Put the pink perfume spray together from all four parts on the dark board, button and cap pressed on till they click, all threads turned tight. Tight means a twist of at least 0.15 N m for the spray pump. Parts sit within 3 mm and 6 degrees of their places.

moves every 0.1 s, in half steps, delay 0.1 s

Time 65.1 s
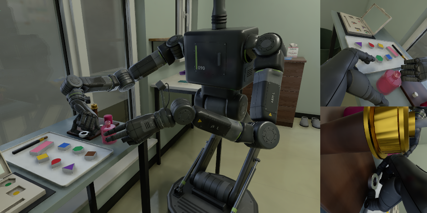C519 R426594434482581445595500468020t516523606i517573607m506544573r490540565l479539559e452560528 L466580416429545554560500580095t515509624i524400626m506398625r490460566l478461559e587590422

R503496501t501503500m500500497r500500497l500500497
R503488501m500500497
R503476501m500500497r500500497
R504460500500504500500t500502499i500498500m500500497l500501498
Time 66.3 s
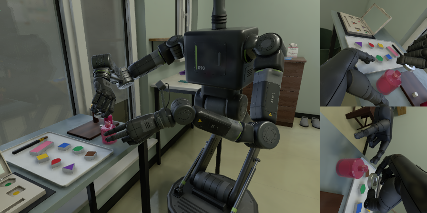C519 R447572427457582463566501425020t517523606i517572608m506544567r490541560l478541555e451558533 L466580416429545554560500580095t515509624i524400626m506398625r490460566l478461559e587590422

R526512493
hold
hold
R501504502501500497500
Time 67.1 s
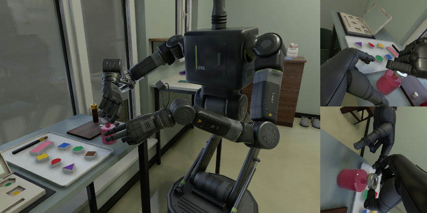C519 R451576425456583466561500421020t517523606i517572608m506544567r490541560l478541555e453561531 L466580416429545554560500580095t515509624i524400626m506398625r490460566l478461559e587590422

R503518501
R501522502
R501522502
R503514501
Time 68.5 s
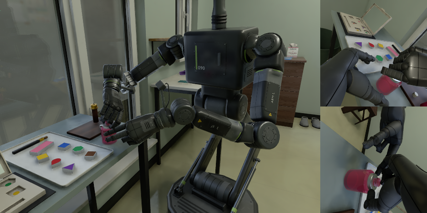C519 R451581425456583466561500421021t517522606i517572608m506544567r490541560l478541555e454563533 L466580416429545554560500580095t515509624i524400626m506398625r490460566l478461559e587590422

R500480500t499497500i499503500
R500460500t499494502i499506501m500500503r500500502l500500502
R503446501t499494502m500500505
R503442501m500500505
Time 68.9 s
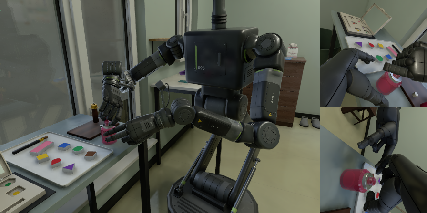C519 R451577425456583466561500421028t516517607i516577608m506544569r490541561l478541555e453562532 L466580416429545554560500580095t515509624i524400626m506398625r490460566l478461559e587590422

R503450501m500500504r500500502l500500502
R503470501
Rr500500502
Rr500500502
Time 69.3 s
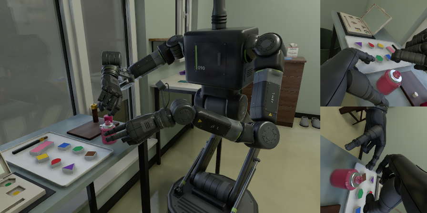C519 R451569425456583466561500421032t516514608i516579608m506543574r490541563l478540558e451558530 L466580416429545554560500580095t515509624i524400626m506398625r490460566l478461559e587590422

Rl500499501
Rr500500502
Rt500500501i500501502m500500501
Rt501496508i501507510m499501512
Rt501487514i502516515m499512533l501500500
Rt501479514i504522513m499541547r500499500
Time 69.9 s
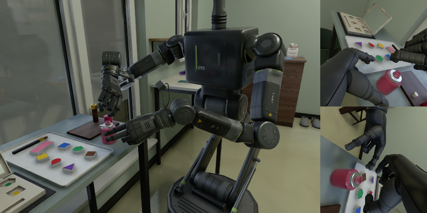C519 R451569425456583466561500421036t516512613i516584615m506543580r490541566l478540559e451558529 L466580416429545554560500580095t515509624i524400626m506398625r490460566l478461559e587590422

Rt499478507i507518506m501556538l501500501
Rt501485501i504507501m501545520
Rt498493499i504502499m501529503
Ri502501500m501513500
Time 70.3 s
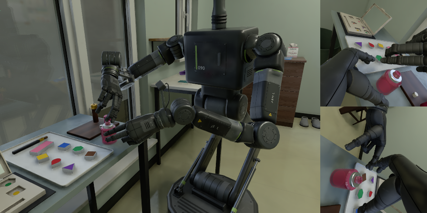C519 R451569425456583466561500421096t517489623i522604625m506597626r490540566l479540559e451558530 L466580416429545554560500580095t515509624i524400626m506398625r490460566l478461559e587590422

hold
Rm500503500
hold
hold
R496486512501500497500t500511502i500495501m500494500 L487504513t500494500i500501499m500505500e491496496
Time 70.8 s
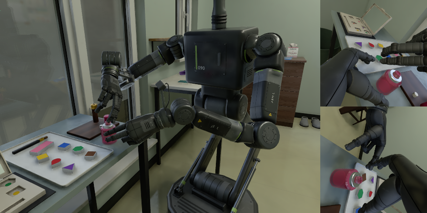C519 R451569425456583466561500421096t515488623i524606624m506606626r490540566l479540560e451558530 L466580416429545554560500580095t515509624i524400626m506398625r490460566l478461559e587590422

R487474527503502493500t500516502i500489501m500489500 L471512525t500489500i500507499m500511500e481492493
R470468554509504485500t500516501i500487501m500489500 L457518537t500489500i500507499m500512500e471486492
R458472576517506475500t500511500i500488500m500489500 L453520537m500505500e465490501
R447478593522508467500t500508500i500489500m500488500 L455520538t500500499i500499499m500504500e462496515
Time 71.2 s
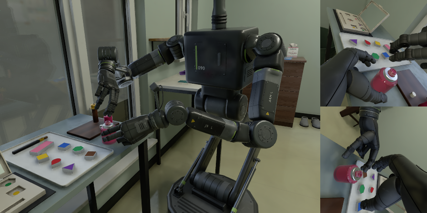C519 R447565432461587470560499420076t515504625i524594626m506596626r490540566l479540560e450556533 L460583421429545554561500580074t515497625i524408626m506408625r490460566l478461559e584588421

R444484599524508463500i500496500m500489500 L461520532i500499500m501500500
R442488603526508462500i500496500m500495500 L471514525t500492500i500504500m500506499r500500499l501500499
R444494602526508462500i501500500m500500499 L484510515t500498500i500502500m500501500r500500499l501500500
R448500594525508465500t500505500i500497500m500500499r500500499l500500499 L494504506t500494500i500503500m500504500
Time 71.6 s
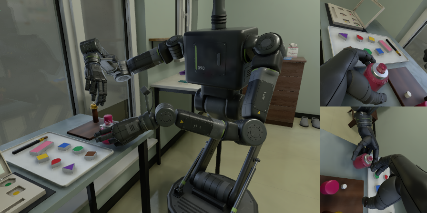C519 R437563453483598486555498417061t515509625i523586626m506585626r490540566l479540560e447550543 L452587427429546554561500580069t515495625i524409626m506412625r490460566l479461559e577588424

R455506583522508472500t500498500i500501500r499500500l500499500 Lt500502500m500498501r500500501
R467510561515506483500t500502500i500498500m500497500r500500499l500500499 L502498499m500499500
R481514541509504492500t500499500m500498501r500500501l500500501
R491510520t500504500i500498500r500501500l501500500
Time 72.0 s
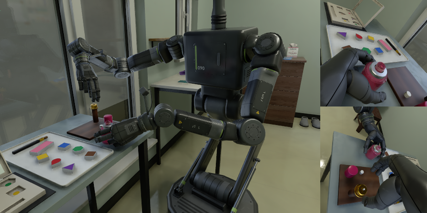C519 R429565468500600499551499414059t515510625i524585626m506584625r490540565l479539559e447546549 L451588427429545554560500580069t515494625i524411626m506411626r490460566l479461559e577588425

Rt501507499i500497500m500498500r500501498l500500498
Rr500500497l501500497
Rt500497500i500500499m500501500r500500501l500500501
Ri500501500m500501500l500500502
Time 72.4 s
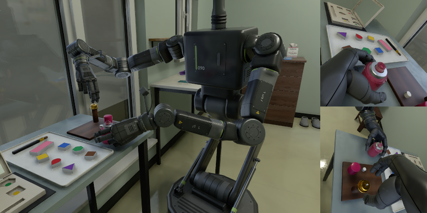C519 R428566470500600500550500414050t516517624i524582626m506582625r490540564l479539557e447546551 L451588427429545554560500580069t515495625i524411626m506411625r490460567l479461559e577588425

Rr500500502
R504498500
hold
R504498500
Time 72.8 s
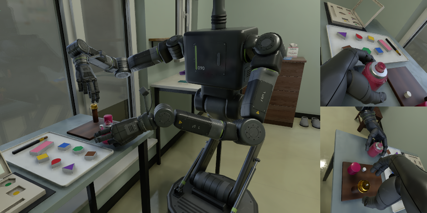C519 R428566469500600500550500414058t515511625i524583626m506583625r490540566l479539560e447546551 L451588427429546554560500580069t515495625i524411626m506411625r490460567l479461559e577588425

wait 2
R503514501500498500500t500505500i500495500m500495500 Lt500496500i500505500m500506500
R502530499t500511500i500489500m500489500 Lt500490500i500510500m500511500
R502538499t500512500i500488500m500488500 Lt500489500i500511500m500512500
R502532499t500511500i500488500m500488500 Lt500490500i500511500m500512500
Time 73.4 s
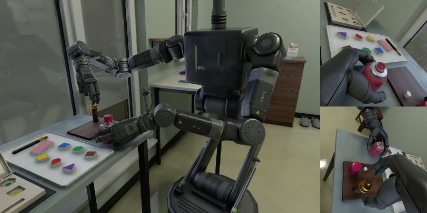C519 R428569469500600500551500414049t515515625i524579626m506579625r490540566l479539560e447548551 L451588427429545554560500580061t515492625i524415626m506416625r490460567l479461559e577588425

R503520501t500510500i500494500m500493500 Lt500491500i500510500m500505500
Rt500504500i500494500m500495500 Lt500501500i500506500m500499500
Rt500505500i500496500m500496500 Lt500494499i500503499m500505499r500500499
Rt501510497i499493498m500495498r500500499l500500499 Lt502475494i499511497m500515495r500500497l500500498
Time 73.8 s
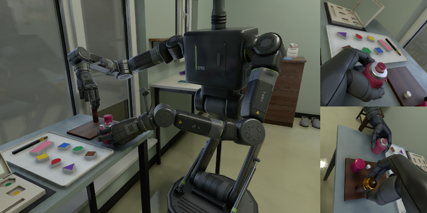C519 R428574469500600500551500414026t515527625i524568626m506567625r490540566l479539560e448549552 L451588427429546554560500580045t515485625i524427626m506423626r490460567l479461559e577588425

Rt502521493i498489496m500490496r500500497l500500497 Lt504458485i498519494m499523491
Rt502522493i498489497m500490496l501500497 Lt505454482i498522494m499524491r500500497l501500497
Rt502518494i499490497r500500497 Lt504454481i497523493m499526490r500500497l501499497
Rt502518494m499489496r500500497l501501498 Lm499526491r500500497
